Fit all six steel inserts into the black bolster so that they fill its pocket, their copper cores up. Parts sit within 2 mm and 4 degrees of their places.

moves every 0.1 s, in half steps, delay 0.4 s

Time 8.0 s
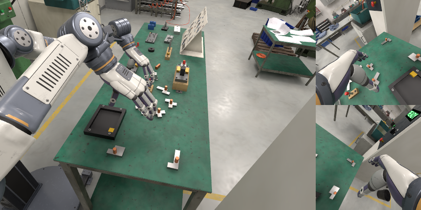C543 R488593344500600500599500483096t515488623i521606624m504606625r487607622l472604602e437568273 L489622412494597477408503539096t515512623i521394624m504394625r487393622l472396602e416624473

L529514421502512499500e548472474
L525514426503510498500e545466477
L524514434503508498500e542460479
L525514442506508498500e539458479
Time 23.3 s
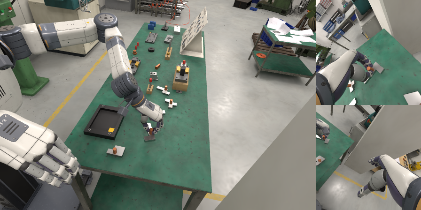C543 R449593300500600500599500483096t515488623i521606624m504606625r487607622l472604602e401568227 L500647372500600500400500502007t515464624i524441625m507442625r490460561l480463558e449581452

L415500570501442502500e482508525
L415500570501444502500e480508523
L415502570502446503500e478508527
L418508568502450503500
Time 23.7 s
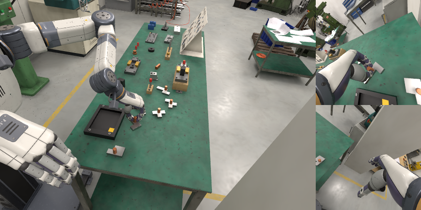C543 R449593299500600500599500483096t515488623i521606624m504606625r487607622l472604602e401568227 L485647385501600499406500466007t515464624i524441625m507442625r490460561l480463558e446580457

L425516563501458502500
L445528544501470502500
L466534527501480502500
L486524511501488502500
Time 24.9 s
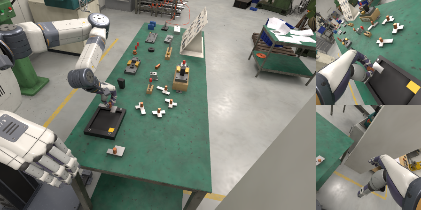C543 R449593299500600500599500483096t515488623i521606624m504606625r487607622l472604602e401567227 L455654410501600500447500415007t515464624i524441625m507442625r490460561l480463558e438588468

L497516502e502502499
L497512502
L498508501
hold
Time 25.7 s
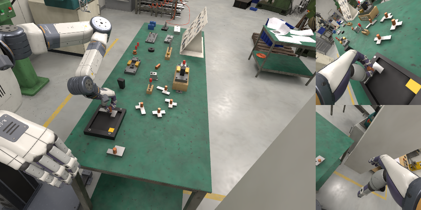C543 R449593299500600500599500483096t515488623i521606624m504606625r487607622l472604602e401568227 L455661410503600501447502416007t515464624i524441625m507442625r490460561l480463558e439591466

Lt500503500i500497500m500496500l500499499
L498500501t500505500i500495500m500495500
Lt500508500i500492500m500491500r500500502l500499501
L500498500i499494500m500494500l500499501
L500484500t500504500i499497500l500498502
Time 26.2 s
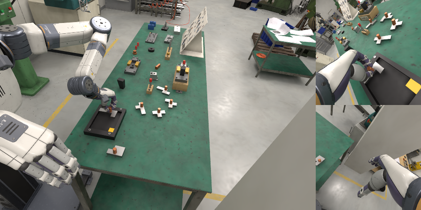C543 R449593299500600500599500483096t515488623i521606624m504606625r487607622l472604602e401568227 L455661410503600501447502415011t515466624i524439626m507441625r490460561l480463558e439591467

L503466500r500500502l500499501
L522456508i500501500r500500502
L548454518r500500502
L574468528500502503500r500500502
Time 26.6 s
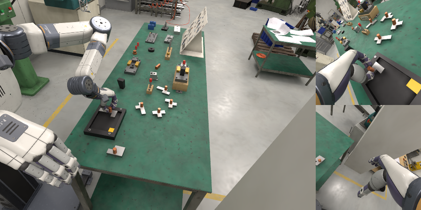C543 R449593299500600500599500483096t515488623i521606624m504606625r487607622l472604602e401568227 L454660410503600501447502415025t515473624i523432625m507433625r490460563l479462558e438590467

L589484534e479480519
L596496536498502501500e486486511
L597500538498502501500e492490506
L593506536e500496500
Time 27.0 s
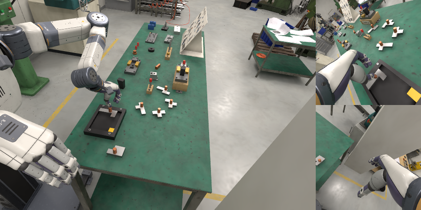C543 R449593299500600500599500483096t515488623i521606624m504606625r487607622l472604602e401568227 L463651413502600501446502416025t515473624i523433625m507433625r490460565l479461559e435586471

L586514534500502500500
L563526524500502500500
L537534514
L517526505
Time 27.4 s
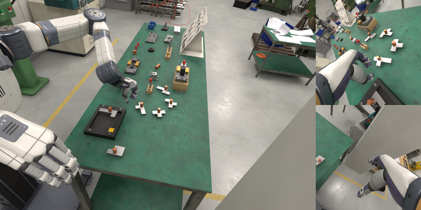C543 R449593299500600500599500483096t515488623i521606624m504606625r487607622l472604602e401568227 L483651421500600500445500416025t515473624i523433625m507433625r490460566l479461559e433583472

hold
hold
hold
L500510500t500496500i500504500m500503500
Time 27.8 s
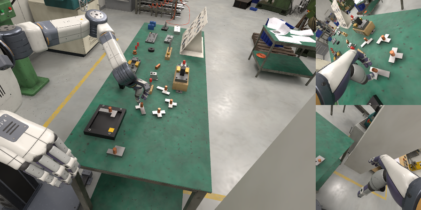C543 R449593299500600500599500483096t515488623i521606624m504606625r487607622l472604602e401568227 L492657425499600500445499417025t515473624i523433625m507433625r490460566l479461559e435585471

L501522502t500495500i500505500m500504500
L501528502t500495500i500505500m500504500
L500526500t500496500i500505500m500505500
L500520500t500496500i500505500m500505500
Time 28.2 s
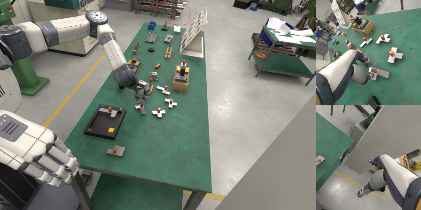C543 R449593299500600500599500483096t515488623i521606624m504606625r487607622l472604602e401568227 L492657424500600500445500417024t515473624i523434625m507434625r490460566l479461559e435586471

L500514500t500496500i500505500m500505500
L500508500t500496500i500506500m500505500
Lt500501500i500501500m500502500
Lt500492497i499505498m499503498r500500499
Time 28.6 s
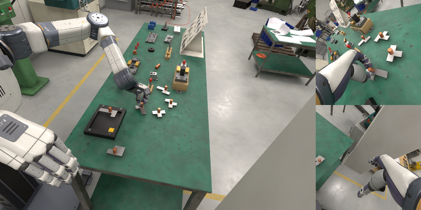C543 R449593299500600500599500483096t515488623i521606624m504606625r487607622l472604602e401568227 L492662425500600500445500417014t515468624i523440626m507439625r490460566l479461559e435587470

Lt501484494i498508496m499506496r500500497l500499498
Lt502477491i498511495m499509495l501500497
Lt502479492r500500497
Lr500500498l502502500
hold
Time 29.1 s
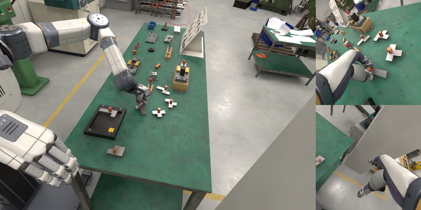C543 R449593299500600500599500483096t515488623i521606624m504606625r487607622l472604602e401568227 L492664425500600500445500417009t515466624i524443626m506442625r490460565l479461559e436588470

hold
Li497509497l501501501
hold
Ll501501501
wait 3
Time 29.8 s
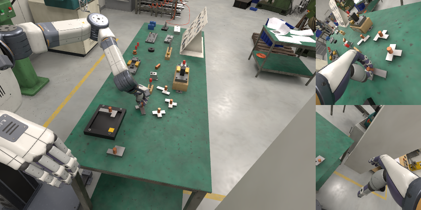C543 R449593299500600500599500483096t515488623i521606624m504606625r487607622l472604602e401568227 L492664425500600500445500417007t515465624i523443625m506443624r490460562l480463558e436588470

hold
L500478500
L497456500500504500500e493478508
L495438497500518500500
L489436493500536500500
L480448488500552500500
L470464485500560500500
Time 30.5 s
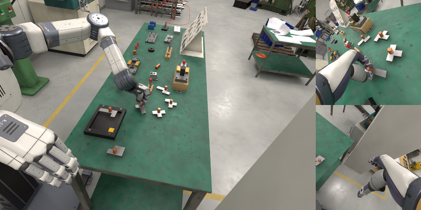C543 R450593300500600500599500483096t515488623i521606624m504606625r487607622l472604602e401568227 L492660425500600500444500417007t515464624i523443625m506442625r490460562l481464558e435586471

L465480482500564500500
L465486479498566501500
L465490479498564501500
L467492481499564498500
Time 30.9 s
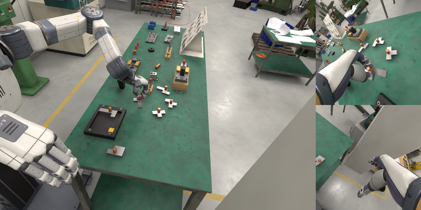C543 R449593299500600500599500483096t515488623i521606624m504606625r487607622l472604602e401568227 L489650423500600500423500436007t515464624i523443625m506442625r490460562l481464558e429583475

L465496482499566498500
L466498483498566501500
L468498482498564501500
L471498483498564501500
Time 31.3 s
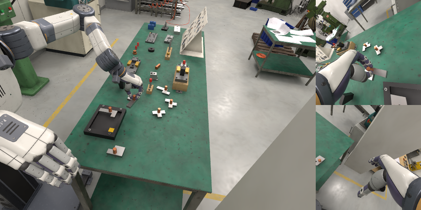C543 R449593299500600500599500483096t515488623i521606624m504606625r487607622l472604602e401568227 L481647418500600500401500483007t515464624i523443625m506442625r490460562l481464558e414584485

L471498483500566500500
L471498483499566498500
L469498484498566501500
L470500485498566501500
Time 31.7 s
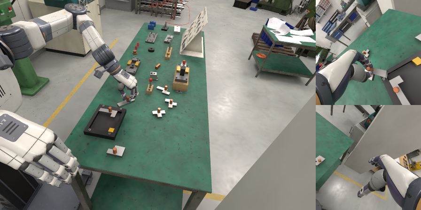C543 R449593299500600500599500483096t515488623i521606624m504606625r487607622l472604602e401568227 L475647415500600500405499530007t515464624i523443625m506442625r490460562l481464558e404585489

L472500484498566501500
L471498483498564501500
L471498483500564500500
L471498483500566500500e525492493
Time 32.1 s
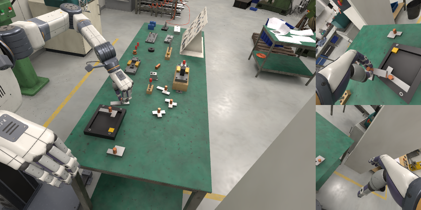C543 R449593299500600500599500483096t515488623i521606624m504606625r487607622l472604602e401568227 L469647411500600500426500567007t515464624i523443625m506442625r490460562l481464558e400586491

Re497496500 L471498483500566500500e532490489
L468498482500566500500e536490487
L468498482500566500500
L468498482500566500500
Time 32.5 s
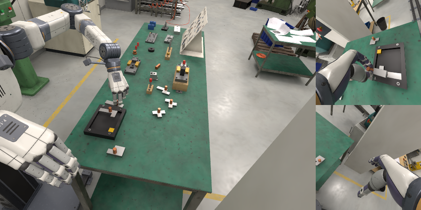C543 R449593299500600500599500483096t515488623i521606624m504606625r487607622l472604602e401568227 L462647408500600500469500595007t515464624i523443626m506442625r490460562l481464558e402585490

L468500482500566500500
L467500481501566502500
L465500479501564502500
L463502479500564500500e550490470
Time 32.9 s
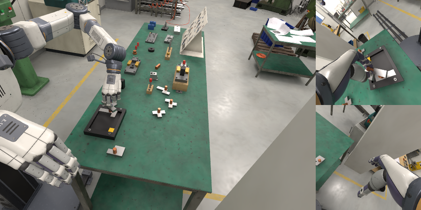C543 R449593299500600500599500483096t515488623i521606624m504606625r487607622l472604602e400567227 L456647404500600500511500599007t515464624i523443626m506442625r490460562l481464558e408584488

L463504479500564500500
L463504479501558502500
L471510483501546502500
L480514488498534501500
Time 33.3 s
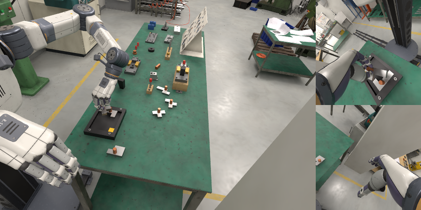C543 R449593299500600500599500483096t515488623i521606624m504606625r487607622l472604602e400567227 L448648400500600500560500580007t515464624i523443626m506442625r490460562l481464558e420583482

L491510495498518501500
hold
hold
hold
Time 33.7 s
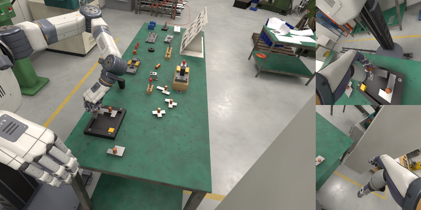C543 R449593299500600500599500483096t515488623i521606624m504606625r487607622l472604602e400567227 L442649396500600500583500556007t515464624i523443626m506442625r490460562l481464558e428582477

L502504499500500500500
L504514499498502501500
L504524499
L502532499
L500530500e508508494
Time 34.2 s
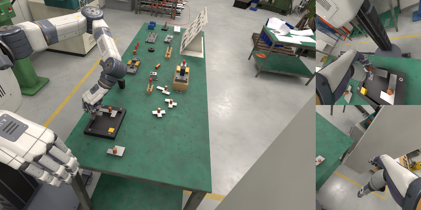C543 R449593299500600500599500483096t515488623i521606624m504606625r487607622l472604602e400567227 L441650396499600500585501552007t515464624i523443626m506442625r490460562l481464558e430583475

L500524500e506502495
L498518501
L497516500
L497512502
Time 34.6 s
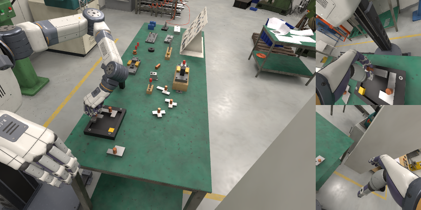C543 R449593299500600500599500483096t515488623i521606624m504606625r487607622l472604602e400567227 L442656396499600499586502551007t515464624i523443626m506442625r490460562l481464558e431585474

L497508502
hold
hold
Lt502485495i498507498m500506498l500501501
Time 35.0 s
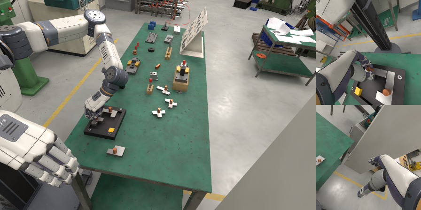C543 R449593299500600500599500483096t515488623i521606624m504606625r487607622l472604602e400567227 L442661396499600499586502551007t515464624i523443626m506442625r490460562l481464558e432586474

Lt500495498i499503499m500502499
Lt500501500i500499500m500499500l500499500
Lt500503500i500497500m500497500l500499499
Lt500505500i500495500m500495500
Lt500508500i500490499m500491500r500500502l500499501
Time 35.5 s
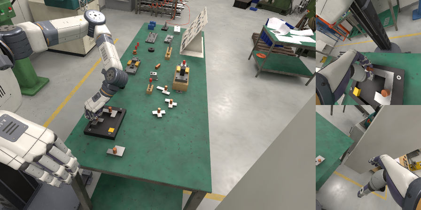C543 R449593299500600500599500483096t515488623i521606624m504606625r487607622l472604602e400567227 L442661396499600499586502551007t515465624i523443626m506442625r490460562l480465559e431586474

L500496500i500492499m500493500l500499500
L500478500t500503501i501495500
L503458495m500499500r500500502l500499500
L522452470500498500500
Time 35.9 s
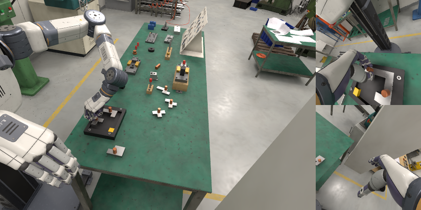C543 R449593299500600500599500483096t515488623i521606624m504606625r487607622l472604602e400567227 L442661396499600499586502551018t515470624i523438626m506437625r490460562l480464558e431586474

L542458438500494500500i500501500r500500502e547478457
L558474415500492500500l500499501
L565488405502492499500
L565498402502492499500
